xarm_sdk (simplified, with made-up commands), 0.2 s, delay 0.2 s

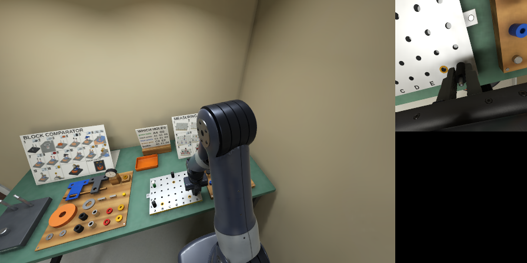R 368 50 28, 0 0 -100, 0 -100 0, 17. Base. Camera 24 132 706, 76 -20 -61, -25 -97 0
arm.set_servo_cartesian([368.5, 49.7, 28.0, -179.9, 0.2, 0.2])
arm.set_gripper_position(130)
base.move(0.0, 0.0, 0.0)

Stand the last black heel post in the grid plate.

arm.set_servo_cartesian([368.1, 49.5, 20.1, -179.9, 0.1, 0.2])
arm.set_gripper_position(0)
base.move(0.1, 0.1, 0.0)
